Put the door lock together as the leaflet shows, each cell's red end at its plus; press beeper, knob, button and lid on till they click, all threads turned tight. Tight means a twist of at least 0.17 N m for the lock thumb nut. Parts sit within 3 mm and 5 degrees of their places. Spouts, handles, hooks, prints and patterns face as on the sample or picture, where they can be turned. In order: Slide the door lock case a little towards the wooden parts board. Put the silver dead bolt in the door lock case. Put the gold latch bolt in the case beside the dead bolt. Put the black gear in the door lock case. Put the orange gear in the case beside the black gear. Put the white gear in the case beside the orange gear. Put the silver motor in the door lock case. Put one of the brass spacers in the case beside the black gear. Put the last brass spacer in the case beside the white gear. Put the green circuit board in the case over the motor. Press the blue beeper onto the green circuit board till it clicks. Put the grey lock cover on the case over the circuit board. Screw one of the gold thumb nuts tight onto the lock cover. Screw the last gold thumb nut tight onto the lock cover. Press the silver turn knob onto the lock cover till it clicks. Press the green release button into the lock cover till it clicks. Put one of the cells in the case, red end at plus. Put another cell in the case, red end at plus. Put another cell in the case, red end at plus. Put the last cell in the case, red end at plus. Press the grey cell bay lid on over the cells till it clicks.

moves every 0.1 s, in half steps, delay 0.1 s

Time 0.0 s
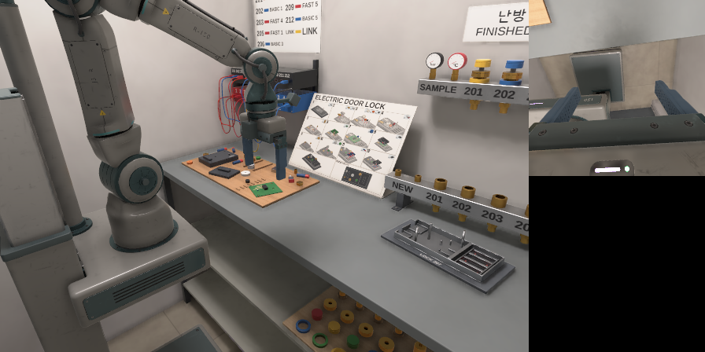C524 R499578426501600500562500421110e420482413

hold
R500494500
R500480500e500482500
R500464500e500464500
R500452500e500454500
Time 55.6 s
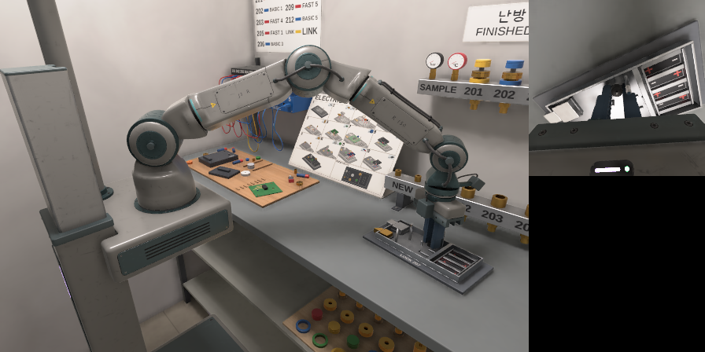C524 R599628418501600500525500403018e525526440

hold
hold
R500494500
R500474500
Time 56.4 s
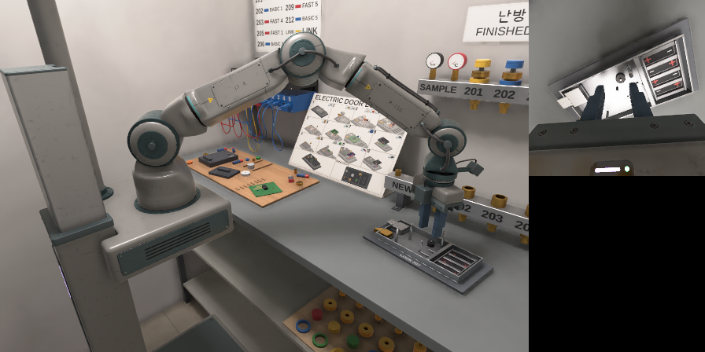C524 R596617420501600500525500403035e522519442

R420468567
R414480571
R414484571
R414488573
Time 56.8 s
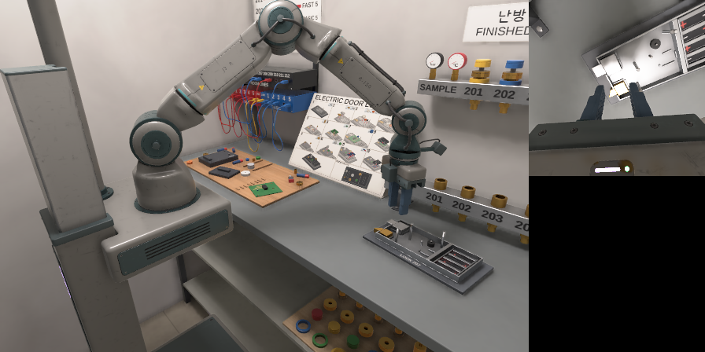C524 R578610436502600500525500403035e508500454

R414492573499502502500
R414492573
R416494572e441462540
R416494572e442464538
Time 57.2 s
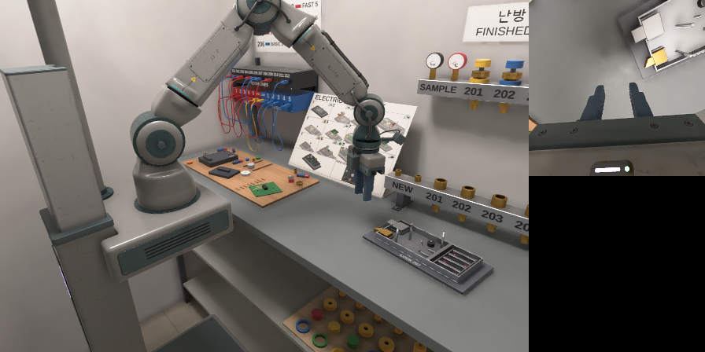C524 R560609451501600500524500403035e496490463

R414496573e442466532
R414496573502502501500e441468527
R414498571
R416498572
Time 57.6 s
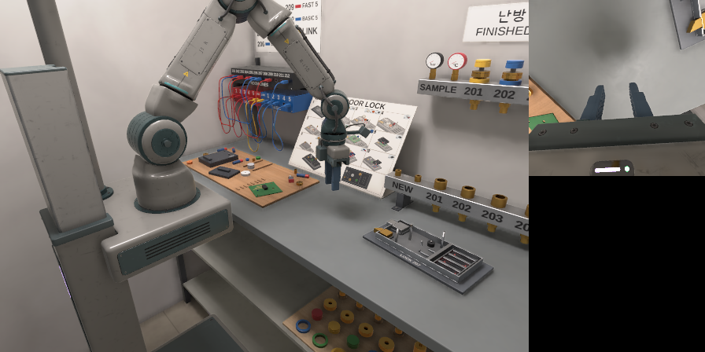C524 R542608467501600501523500403035e483483469

R414498571499500502500
R414498571
R416500572500502500500
R416502572
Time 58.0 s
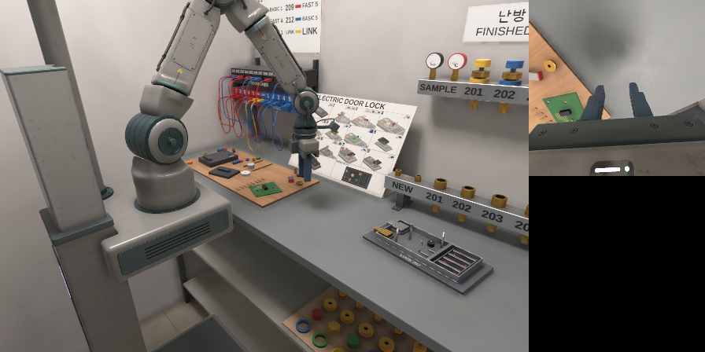C524 R524608482501600500522500402035e471479474

R414502573
R414502573
R416500572
R416502572499502502500
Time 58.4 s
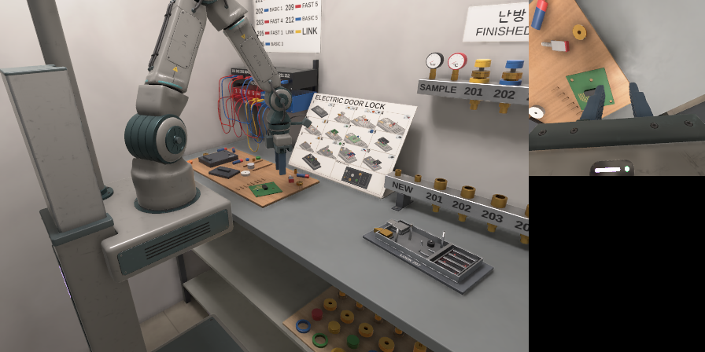C524 R506608498501600500522500402035e459477478

R416504572
R416504574
R416504572e442506525
R416504572
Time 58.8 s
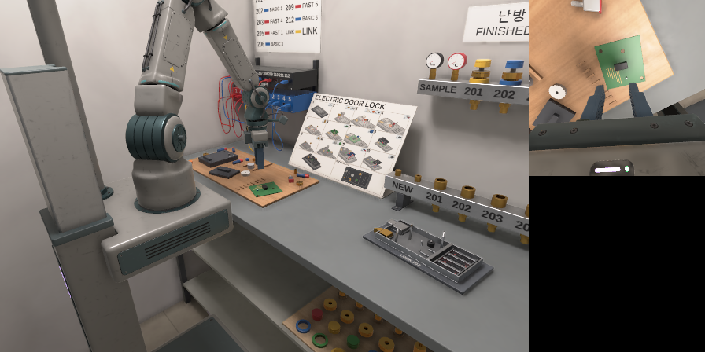C524 R488609514500600500521500402035e448477484

R414506573500502500500
R416506574
R416506572
R416506572
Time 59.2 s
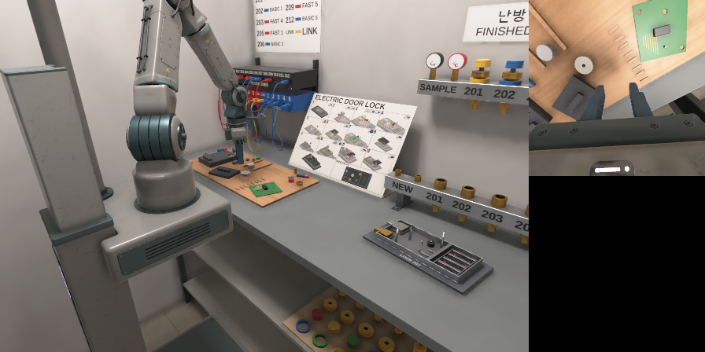C524 R470610529501600500520500402035e436480490

R416506572502502501500
R416508574
R416510574
R416510574
